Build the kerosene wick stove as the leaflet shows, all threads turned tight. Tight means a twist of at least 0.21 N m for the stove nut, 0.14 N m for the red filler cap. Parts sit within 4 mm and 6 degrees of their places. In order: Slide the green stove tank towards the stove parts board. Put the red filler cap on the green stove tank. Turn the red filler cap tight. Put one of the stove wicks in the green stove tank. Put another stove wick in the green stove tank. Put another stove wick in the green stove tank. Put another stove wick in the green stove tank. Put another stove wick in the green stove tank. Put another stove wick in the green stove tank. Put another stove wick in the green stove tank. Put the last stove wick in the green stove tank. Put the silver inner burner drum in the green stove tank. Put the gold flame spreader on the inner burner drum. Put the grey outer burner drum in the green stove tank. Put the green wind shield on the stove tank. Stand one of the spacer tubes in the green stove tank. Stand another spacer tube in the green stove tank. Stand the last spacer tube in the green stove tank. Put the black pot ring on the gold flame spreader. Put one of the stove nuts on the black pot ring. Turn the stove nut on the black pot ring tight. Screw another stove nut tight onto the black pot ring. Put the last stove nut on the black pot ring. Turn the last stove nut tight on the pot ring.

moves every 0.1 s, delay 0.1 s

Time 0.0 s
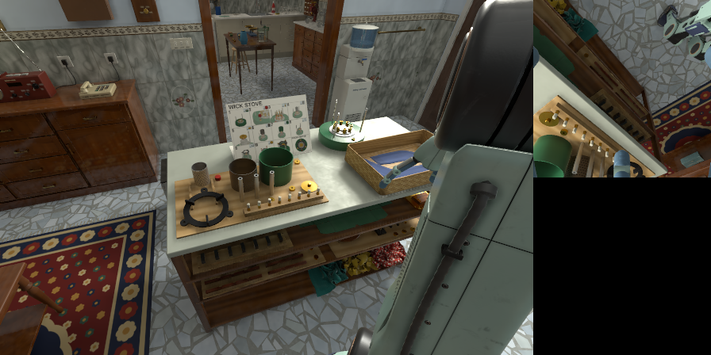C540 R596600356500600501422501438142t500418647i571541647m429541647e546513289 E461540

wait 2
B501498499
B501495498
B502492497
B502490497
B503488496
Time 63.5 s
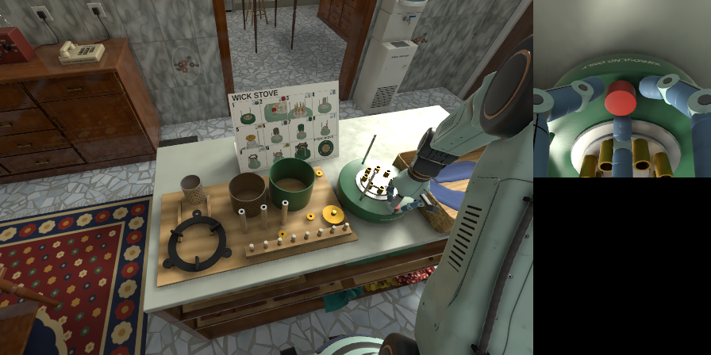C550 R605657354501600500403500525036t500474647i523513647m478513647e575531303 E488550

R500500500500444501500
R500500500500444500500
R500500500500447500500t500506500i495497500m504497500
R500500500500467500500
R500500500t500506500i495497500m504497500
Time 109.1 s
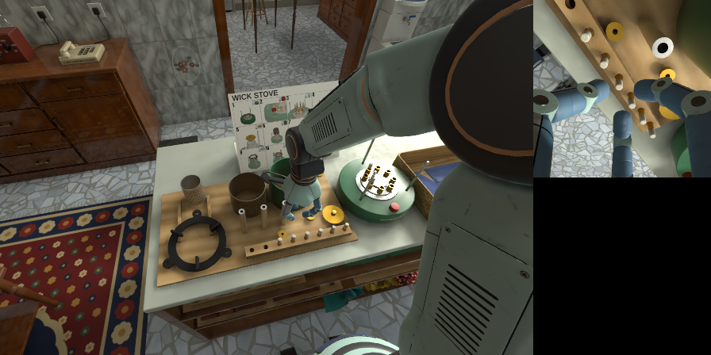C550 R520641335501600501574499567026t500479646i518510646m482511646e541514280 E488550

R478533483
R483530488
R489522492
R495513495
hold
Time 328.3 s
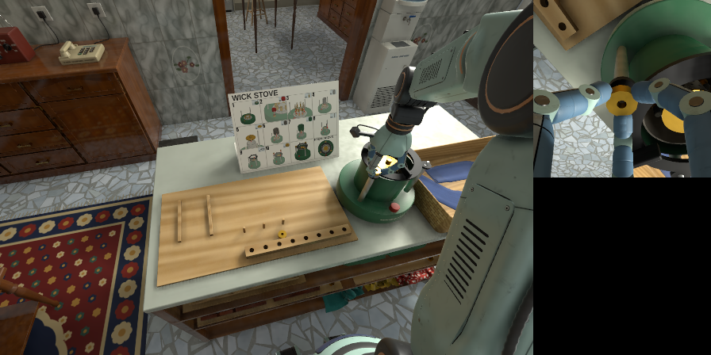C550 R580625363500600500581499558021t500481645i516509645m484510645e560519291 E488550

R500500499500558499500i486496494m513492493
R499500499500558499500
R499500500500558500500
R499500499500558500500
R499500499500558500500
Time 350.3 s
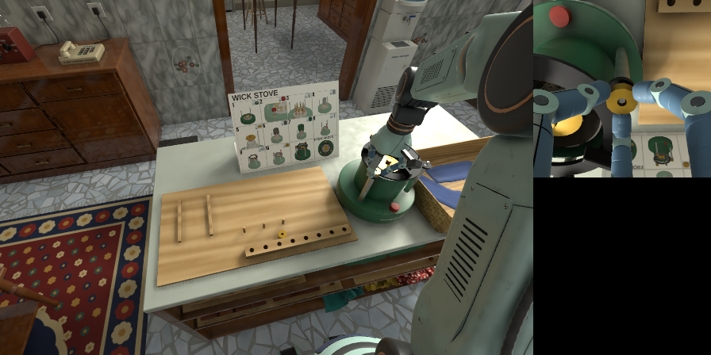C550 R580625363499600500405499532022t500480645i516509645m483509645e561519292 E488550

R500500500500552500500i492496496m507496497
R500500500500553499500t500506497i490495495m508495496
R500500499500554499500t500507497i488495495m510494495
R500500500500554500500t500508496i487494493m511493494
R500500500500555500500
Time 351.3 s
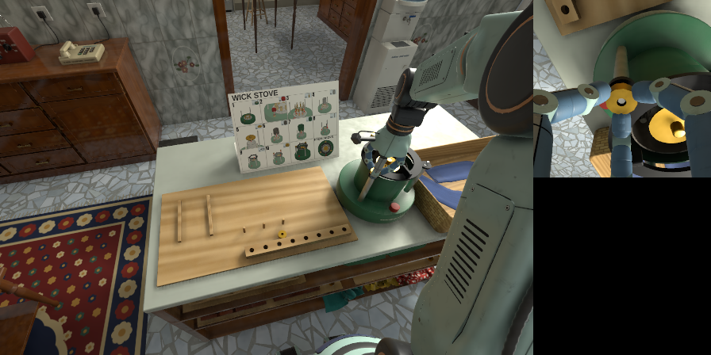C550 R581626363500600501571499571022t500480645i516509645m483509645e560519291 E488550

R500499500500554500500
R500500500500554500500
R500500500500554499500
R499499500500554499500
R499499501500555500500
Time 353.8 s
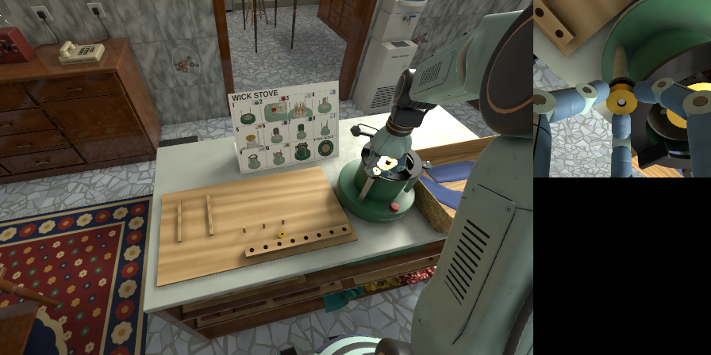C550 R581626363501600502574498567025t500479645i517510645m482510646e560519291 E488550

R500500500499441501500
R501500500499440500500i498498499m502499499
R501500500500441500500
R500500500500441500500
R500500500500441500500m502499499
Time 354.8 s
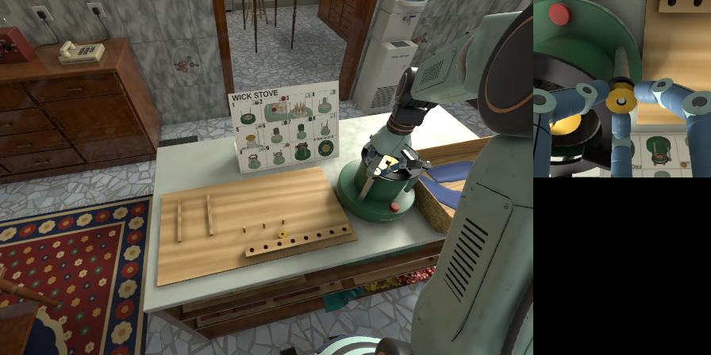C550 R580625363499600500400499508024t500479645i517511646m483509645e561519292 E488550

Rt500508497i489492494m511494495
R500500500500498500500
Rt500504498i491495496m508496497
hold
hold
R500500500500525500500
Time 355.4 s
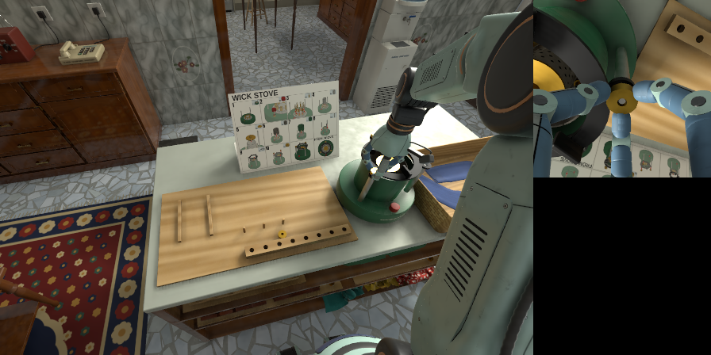C550 R580625363499600500401499487022t500480645i517510645m484509645e561519292 E488550

R500500500500550500500
R500500500500559500500t500505498m508496496
R500500500500559500500t500506498i488496495m509495495
R500500500500559500500t500507497i487495494m511494494
R500500500500560500500t500508497i486495494m511493494
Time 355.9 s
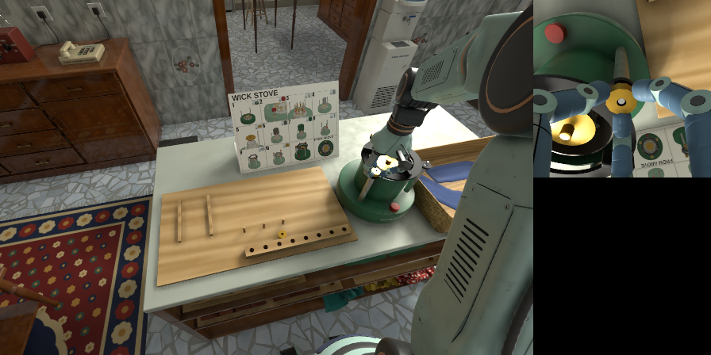C550 R580626363499600501429498571022t500480645i517508645m484509645e560519291 E488550

R500500500500559499500
R500499500500559499500
R500499500500559500500m512493494
R500500500500559500500i486496494
R500500500500560500500
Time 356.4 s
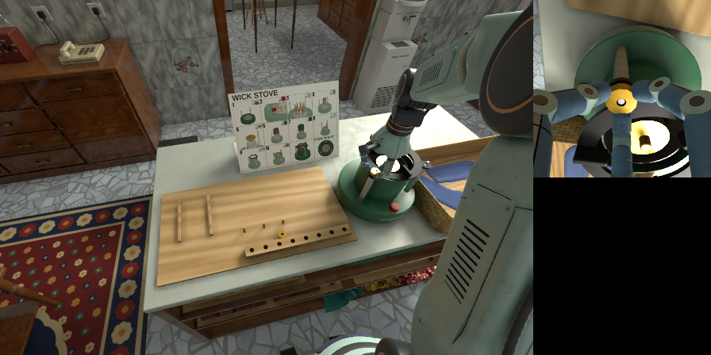C550 R580626363500600501532499595021t500480645i516508645m484509645e560519291 E488550

R500499500500559500500
R500499500500559499500
R500500500500560499500
R500500500501560499500
R500499500501560500500
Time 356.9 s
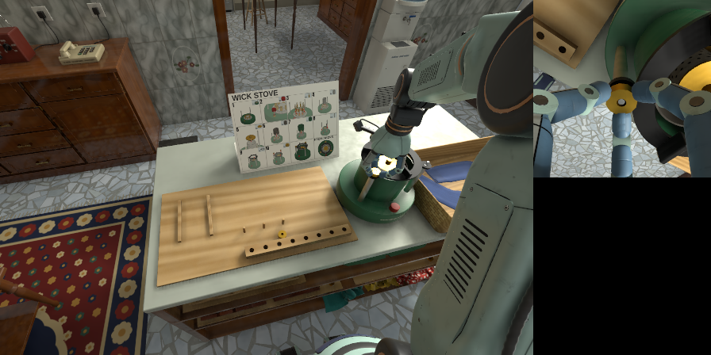C550 R581626363501600500597499524021t500481645i516509646m484509645e560519291 E488550

R500499500500559500500
R500500500500560500500
R500499500500559499500
R500499500500560499500
R500500500500559500500
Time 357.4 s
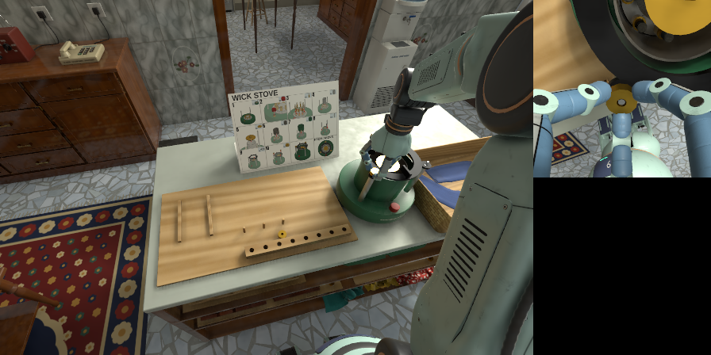C550 R581626363501600499555499417022t500481645i516509646m483509645e560519292 E488550

R500499500500556500500t500505498i490497495m510494495
R500499500500534499500t500502500i496499499m503498499
R499499500500509500500t500499500i501501500m499500500
R499500500500481500500t500499500m499500500
R500500500500460500500
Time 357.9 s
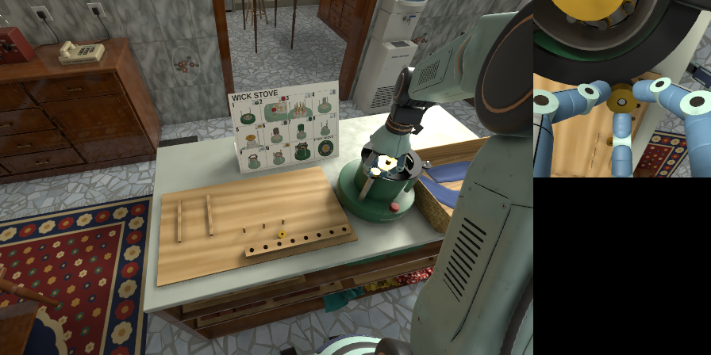C550 R581625363500600499496499400023t500480645i517510646m483510646e560519292 E488550

R500500500500451500500
R500500500500450500500
R500500500500450500500t500501500
R500500500500450500500i499499499
R500500499500449500500
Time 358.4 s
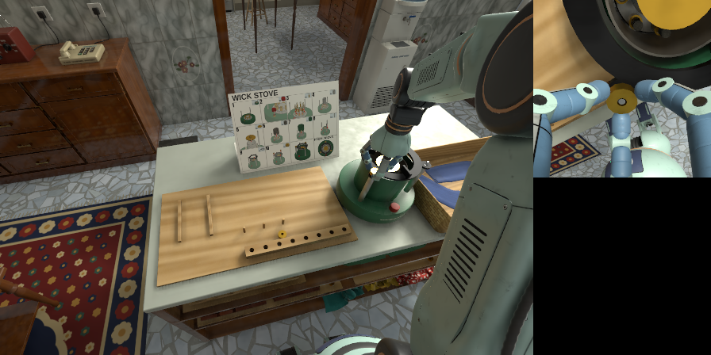C550 R580625363502600500579499438025t500479645i518511646m481510646e560519291 E488550

R500500499500450500500t500501499i500499500
R500500500500450500500t500501499
R500500500500450500500
R500500500500450500500
R500500500500453500500t500497502i497498501m499502501
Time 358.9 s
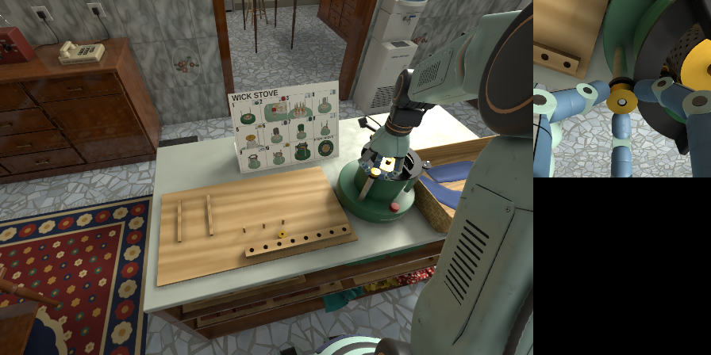C550 R580626363502600502598498518025t500479645i518510646m482510646e560519290 E488550

R500500500500471500500i501501501
Rt500501500i495497498m505498498
Rt500508497i490494494m511494495
R500500500500500500500t500511495i486491492m514492493
hold
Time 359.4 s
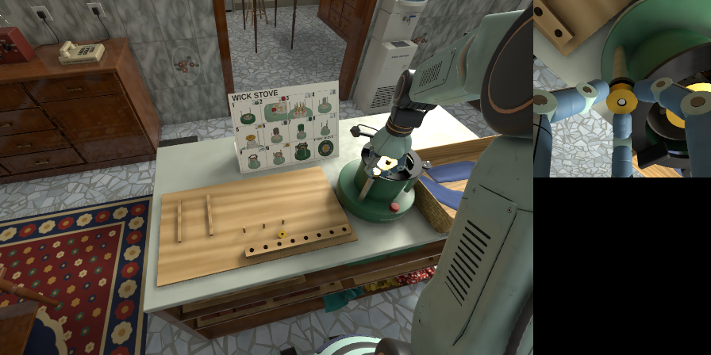C550 R580626363501600503581497559024t500480645i517510646m483510645e560518290 E488550

Rt500506497i489494494m510494495
Rt500503499i492495496m507496497
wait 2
R499499499500521500500t500504498
R499499499500541500500
R499499500500549500500t500505497i490496495m509493495
R499500500500550500500t500506497i488495494m509491494
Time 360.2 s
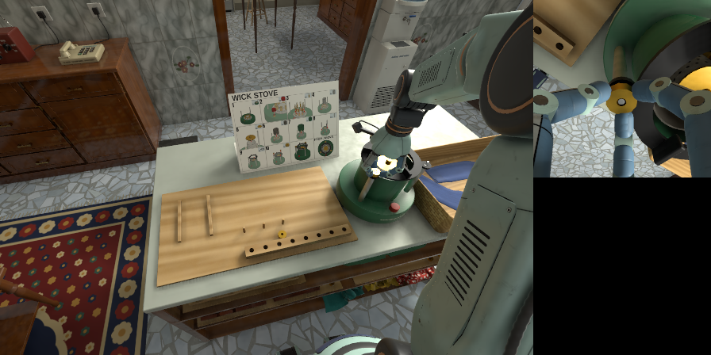C550 R580626363502600502597498525022t500480645i517508646m485512645e560519291 E488550

R499500500500551500500t500508497i487495494m510489494
R499499500500551500500t500507497
R499499500500550499500i487496494m509488494
R499499500500550499500m508487494
R499499501500551500500t500508497i486497494m507486494
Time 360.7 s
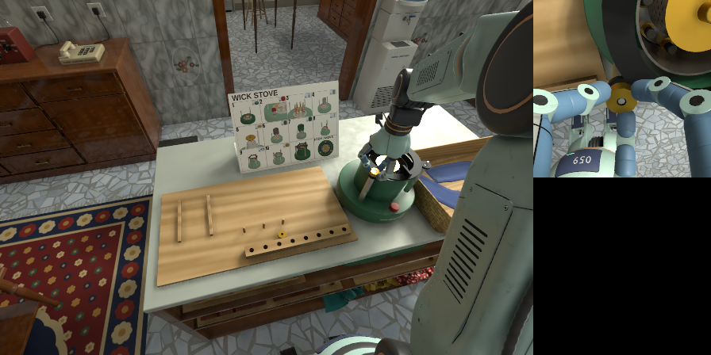C550 R580626363502600500583498444021t500480645i517508645m487513645e560519291 E488550

R500500500500483500500
Ri484500494
Ri486499495m511490493
Ri488496494m513494493
Rm513495494
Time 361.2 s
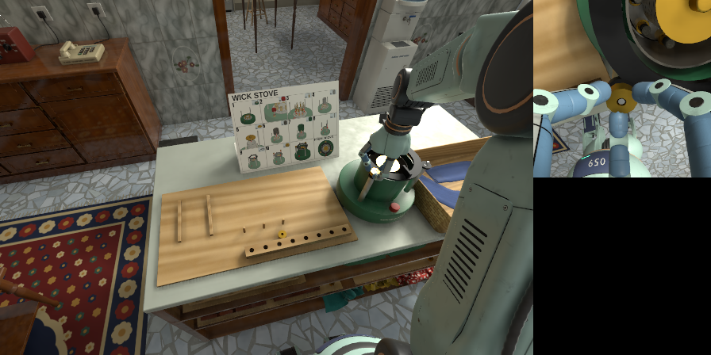C550 R581626363503600500581498442021t500480645i515510645m482506645e560519291 E488550

R500500499500504500500t500513493i482491489m519492489
R500500500500511500500t500516492i478489487m522490487
R500500500500516500500t500518491i476488485m524488485
R500500500500518500500t500518490i474488483m525487483
R500500500500519500500i473489483
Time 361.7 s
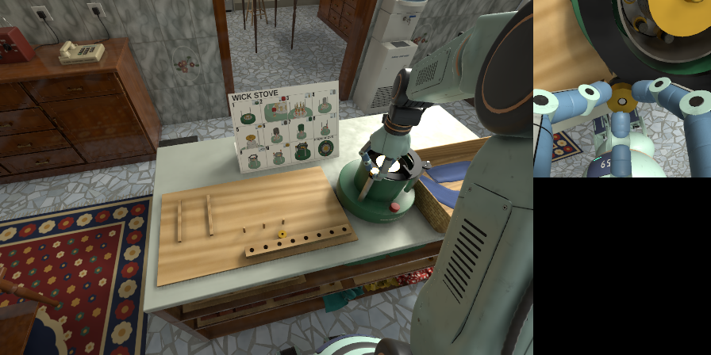C550 R580626363503600499570498429020t500481645i517508645m485508645e560519292 E488550

R500500500500519500500m523485484
R500500499500518500500t500518491i472492484
R500500499500518500500
R500500499500519500500t500517491i471495483m522481483
R500500499500519500500i470497484m521480483
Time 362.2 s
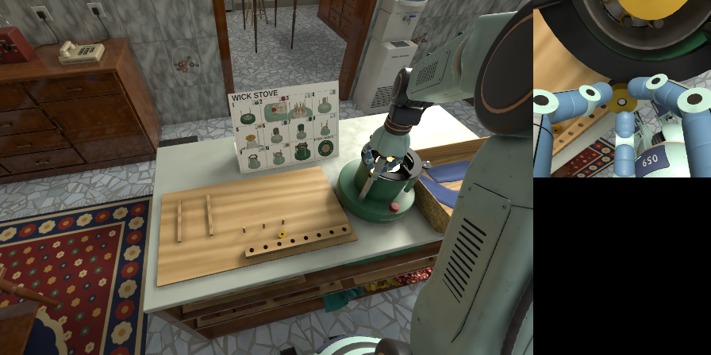C550 R580626363502600499545498411020t500482644i517504645m486512644e560519292 E488550

R500500499500518500500i470499484m520478483
R500500499499518500500
R500500499499516500500i469501484m519476482
R499500499500512500500
R500500500500499500500i469503484m518474482
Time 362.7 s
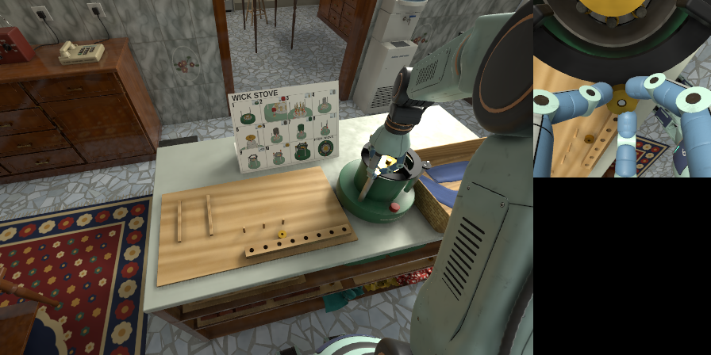C550 R581626363501600498514497401019t500482644i517502644m487513644e560520292 E488550

hold
Ri469504484m518473482
hold
Rt501516492i469505485m518473482
Rt501514493i473500486m520479484
Rt500506497i489499495m507489495
Rt500499500i501500500m499500500
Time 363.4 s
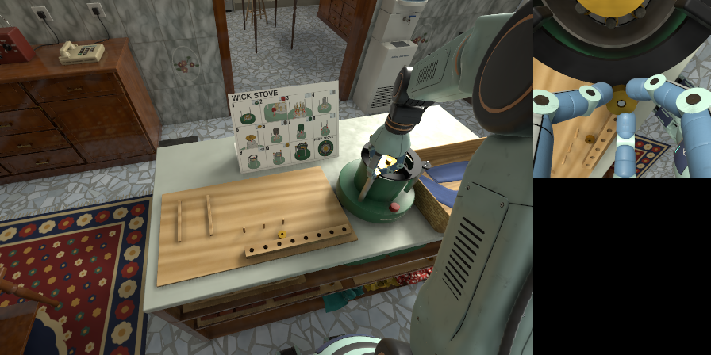C550 R581626363501600498515497401020t500482644i517503644m486513645e560520293 E488550

Rt500497500i502502500m498501500
Rt500496500i503503500m496502500
Ri502503500
hold
Rt500501500
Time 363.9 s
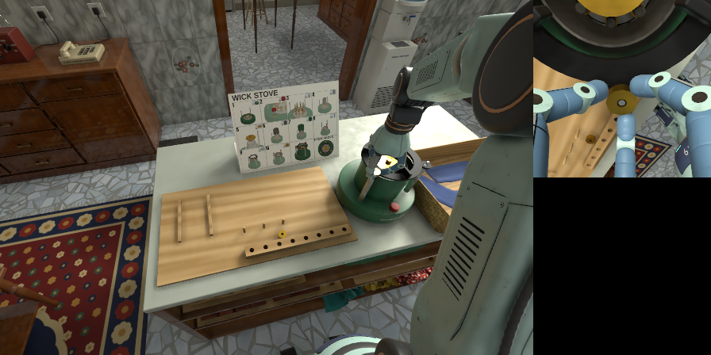C550 R581626363501600498515497401029t500477644i521505645m482515645e560520293 E488550

R500499500t500499501i503504501m497500501
R499493499t500497501i503506501m496499501
R498485498t500493502i505508502m493500502
R492479494500498500500t500482501i514512501m484506501
R483476489500495500500t500476501i520514501m479510501
R476484484500492500500
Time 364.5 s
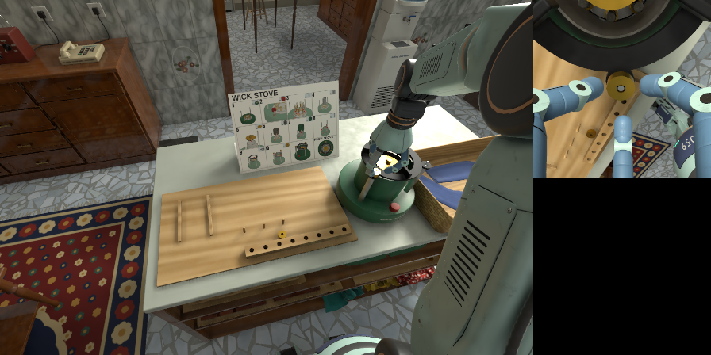C550 R579620362501600498516498401043t500470646i526513646m475515647e559518289 E488550

R472496482500491500500t500489500m489506500
R469511483500490501500
R467524483500489501500
R464531485500489501500
R463532487500488501500
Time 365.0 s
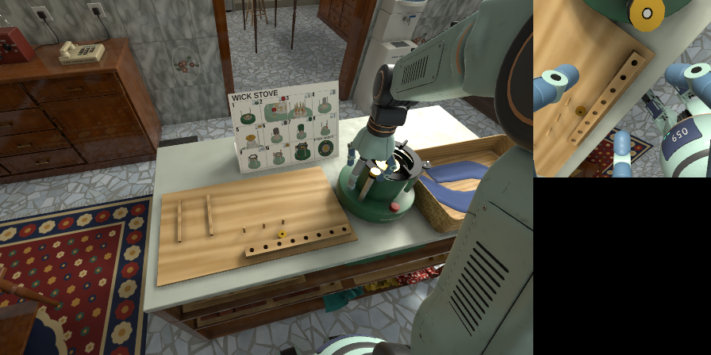C550 R562623352502600499535498406082t500451646i543524647m457525647e552514281 E488550

R462533489501488501500
R461533491501488501500
R460533494500488501500
R460533497500488501500
R460533499501488501500
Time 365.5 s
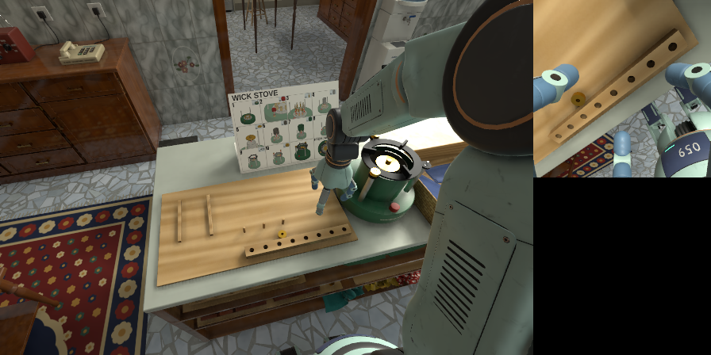C550 R540641348501600499555499417083t500451646i543524647m457525647e546518289 E488550

R460533501501488501500
R464530503500490501500
R468527504500493501500
R476520504501496501500
R485513503501498501500
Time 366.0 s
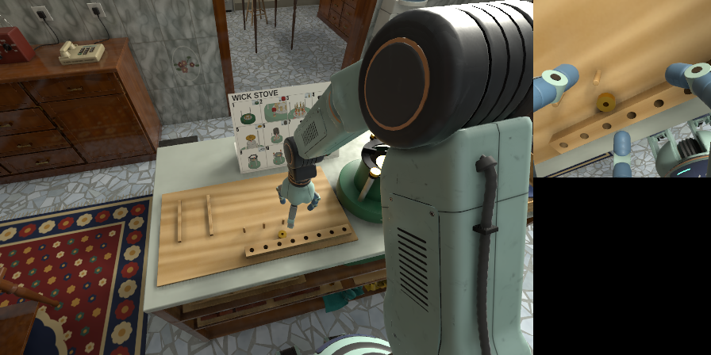C550 R522656349501600500569499427083t500451646i543524647m457525647e537525298 E488550

R492506502
hold
R500500500
hold
hold
R500504500
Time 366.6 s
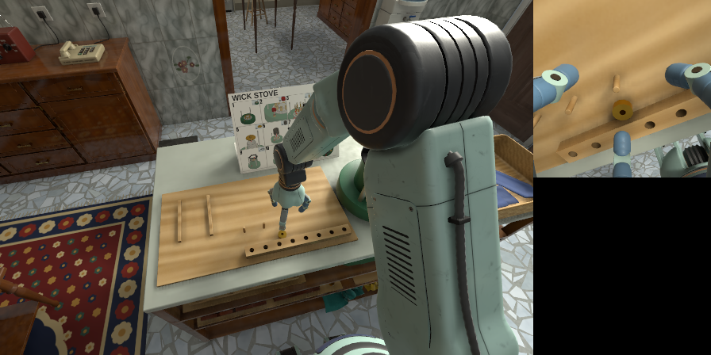C550 R518660350500600501570500429083t500451646i543524647m457525647e535527301 E488550

R500509500499499500500
R501515500
R501518500
R500515499
R500511499
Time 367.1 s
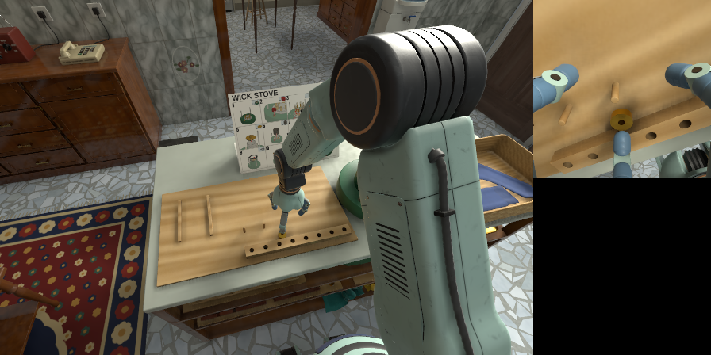C550 R518666349500600500571500429083t500451646i543524647m457525647e533532305 E488550

R500506500
hold
hold
hold
hold
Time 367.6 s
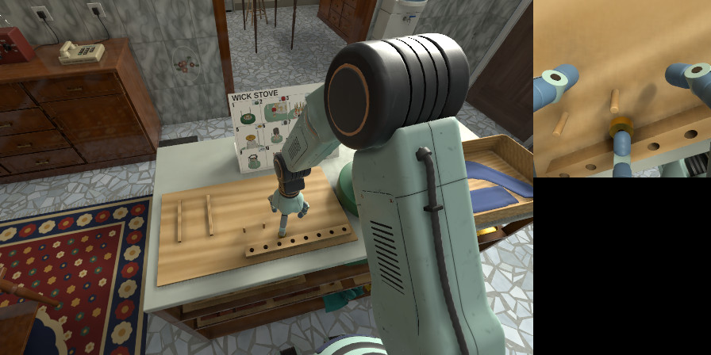C550 R518669349500600500571500429083t500451646i543524647m457525647e533533306 E488550

R500501500
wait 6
R500502500m500501499
hold
R500501500m500501500
hold
R499501505
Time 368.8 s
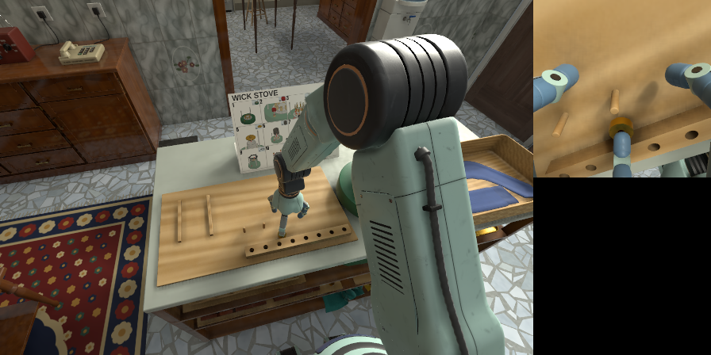C550 R518669349500600499571500429083t500451646i543524647m457525646e533533306 E488550

R497501511
R497501514
R497501514m502498501
R498501509m502497501
hold
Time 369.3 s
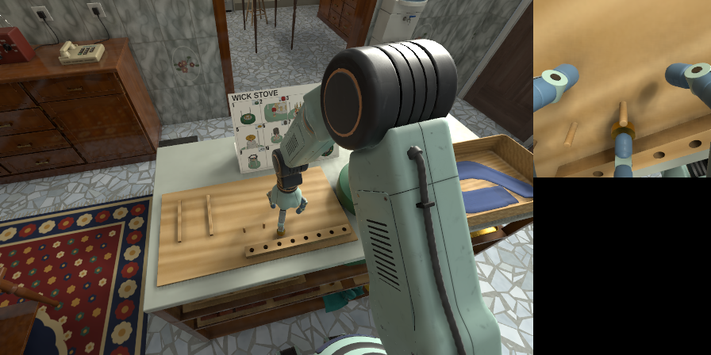C550 R517669355500600499571499429085t500451646i543524647m455528646e533535309 E488550

Rm503495500
hold
R500499500500500500500m504494500
R500493501501500500500
R500487501501499500500m501498500
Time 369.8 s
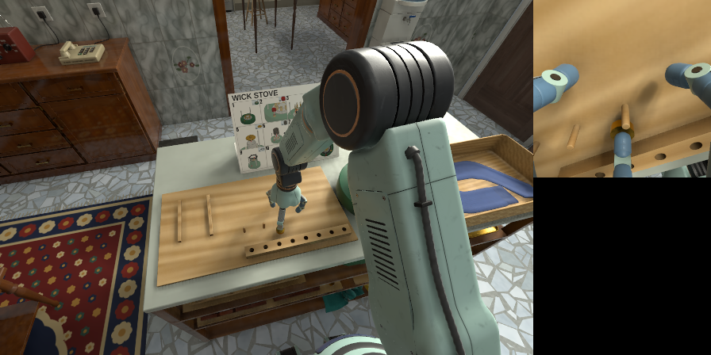C550 R517668355500600498571499429082t500451646i543524647m458524647e533534308 E488550

R499485498501491500500m499501500
R498486496501483500500t500505500i496498500m505499500
R498490495500478500500t500512500i489494500m511495500
R498495494500476500500t500512500
R498499494500475500500t500512500i489494500m511494500
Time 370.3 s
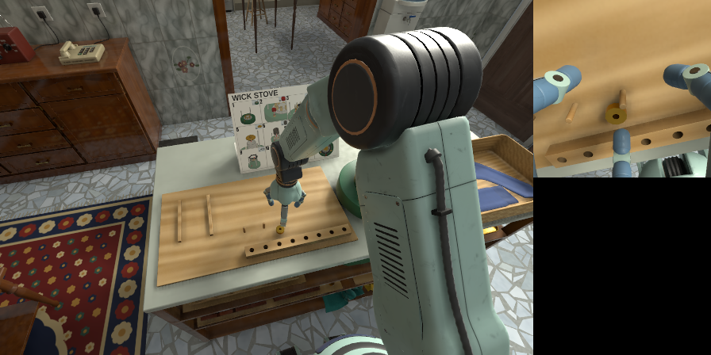C550 R516662354500600500584500446073t500455646i540523647m462522647e534530304 E488550

R498499494500475500500t500512500i489494500m510494500
R499499494500475500500t500502500i496498499m504498499
R499499494500475500500t500510497i487493495m513493495
R498500494500475500500t500502499i497499499m502499499
R498500494500475501500t500511497i488493496m512493496
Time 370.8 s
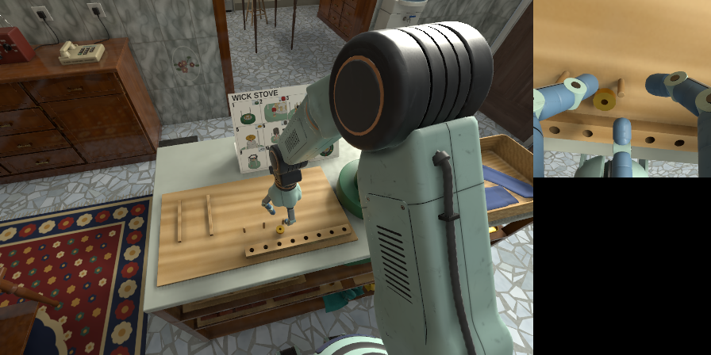C550 R515661350500600501600500490044t500469646i526515646m475514646e533529302 E488550

R498500494500476501500t500499502i502501503m497501503
R499501494500476500500t500503500i495497499m505497499
R498501494500475500500t500497502i505502503m495503503
R498501494499475500500
R498501494499476500500
